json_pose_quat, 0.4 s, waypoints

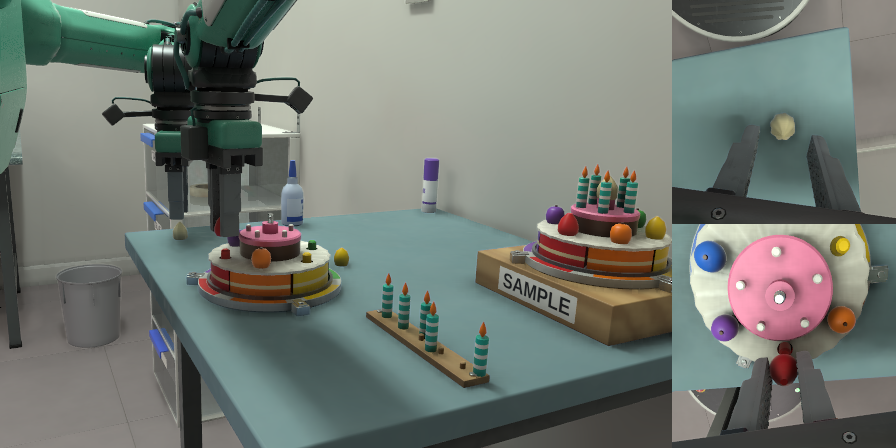R 373 -132 85, 0 -1 -100, 21 -98 0, 21. L 349 135 48, 0 0 -100, 24 97 0, 39. Camera 248 -854 260, 33 91 -23, 94 -34 3
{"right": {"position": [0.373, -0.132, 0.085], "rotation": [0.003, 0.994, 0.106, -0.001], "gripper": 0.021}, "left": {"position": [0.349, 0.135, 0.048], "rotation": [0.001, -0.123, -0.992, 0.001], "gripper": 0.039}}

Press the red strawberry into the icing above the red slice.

{"right": {"position": [0.374, -0.133, 0.076], "gripper": 0.000}, "left": {"position": [0.349, 0.134, 0.034]}}
